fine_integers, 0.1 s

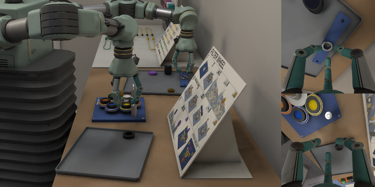R 461 -140 99, 0 0 -100, 70 -71 0, 46, tips 0 -31 146, 27 15 146, -27 16 146. L 622 423 58, 0 0 -100, 40 92 0, 37, tips 0 27 147, 23 -13 146, -22 -13 146. Base. Camera 753 -1381 573, -17 93 -33, 98 19 1
46135,-14009,9907,29052,11943,-32,4599,0,-3050,14618,2737,1538,14634,-2681,1573,14635,62165,42273,5768,6401,30709,-10,3659,0,2660,14678,2267,-1345,14633,-2239,-1308,14615,0,0,0

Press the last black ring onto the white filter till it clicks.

48699,-19488,7790,27914,14283,58,4606,0,-3059,14616,2706,1594,14648,-2688,1585,14629,62177,42246,5772,6403,30715,9,3684,0,2677,14685,2225,-1350,14643,-2205,-1324,14607,19,-3,-1
